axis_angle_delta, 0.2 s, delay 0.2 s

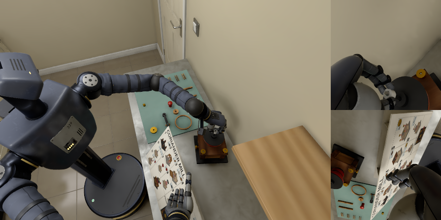R 623 8 374, -24 94 -24, 1 -25 -97, 96, tips 15 -12 123, 21 106 124, 4 106 125, -13 107 122, -28 104 102. L 652 328 222, 2 3 -100, -90 -43 -3, 9, tips 15 -34 124, 23 -58 125, 6 -59 125, -10 -42 56, -22 -42 51. Base. Camera 660 -136 1019, -29 50 -82, 91 41 -7

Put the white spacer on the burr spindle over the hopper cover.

right position: 0.0 0.0 0.0; thumb: 0.0 0.0 0.0; ring: 0.0 0.0 0.0
left position: -0.1 0.0 -2.9; rotation: 0.42 0.90 0.05 0.5; gripper: 0.0; thumb: 0.2 -1.0 -0.3; index: -0.1 0.6 -0.2; middle: 0.0 0.5 -0.2; ring: 0.0 0.0 0.0; little: 0.1 0.1 0.1
base: 0.0 0.0 0.0
